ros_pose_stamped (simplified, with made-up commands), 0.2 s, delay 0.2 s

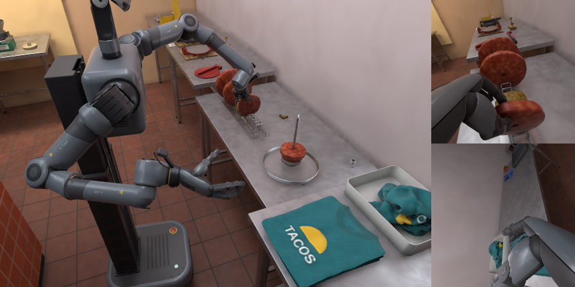R 361 -425 1199, 92 39 8, 38 -82 -42, 96, tips 17 -13 122, 29 106 123, 6 107 125, -18 107 121. L 635 353 969, 44 8 -89, 29 -95 6, 5, tips 15 -31 123, 25 -61 125, 6 -44 69, -13 -40 61. Base. Camera 225 -1040 1775, 13 78 -61, 98 -18 -2
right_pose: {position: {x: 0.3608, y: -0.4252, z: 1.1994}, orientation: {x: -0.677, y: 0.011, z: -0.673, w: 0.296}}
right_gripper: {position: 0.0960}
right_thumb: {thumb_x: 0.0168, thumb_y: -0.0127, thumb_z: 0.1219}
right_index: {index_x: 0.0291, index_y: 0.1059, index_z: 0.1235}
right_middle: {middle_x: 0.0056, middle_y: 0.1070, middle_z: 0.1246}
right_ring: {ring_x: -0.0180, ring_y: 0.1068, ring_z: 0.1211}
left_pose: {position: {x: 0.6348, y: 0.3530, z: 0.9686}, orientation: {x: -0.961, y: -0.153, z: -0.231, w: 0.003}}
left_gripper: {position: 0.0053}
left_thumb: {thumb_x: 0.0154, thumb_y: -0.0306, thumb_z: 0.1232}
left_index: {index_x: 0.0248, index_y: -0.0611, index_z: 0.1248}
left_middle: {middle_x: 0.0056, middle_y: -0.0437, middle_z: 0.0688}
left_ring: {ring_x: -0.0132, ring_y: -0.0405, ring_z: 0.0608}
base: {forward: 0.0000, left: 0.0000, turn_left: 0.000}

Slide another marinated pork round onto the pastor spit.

right_pose: {position: {x: 0.3598, y: -0.4258, z: 1.1996}, orientation: {x: -0.677, y: 0.011, z: -0.674, w: 0.296}}
left_pose: {position: {x: 0.6297, y: 0.3287, z: 1.0405}, orientation: {x: -0.955, y: -0.171, z: -0.234, w: -0.059}}
left_gripper: {position: 0.0000}
left_thumb: {thumb_x: 0.0200, thumb_y: -0.0500, thumb_z: 0.1170}
left_index: {index_x: 0.0228, index_y: -0.0420, index_z: 0.1169}
left_middle: {middle_x: 0.0056, middle_y: -0.0437, middle_z: 0.0644}
left_ring: {ring_x: -0.0132, ring_y: -0.0415, ring_z: 0.0578}
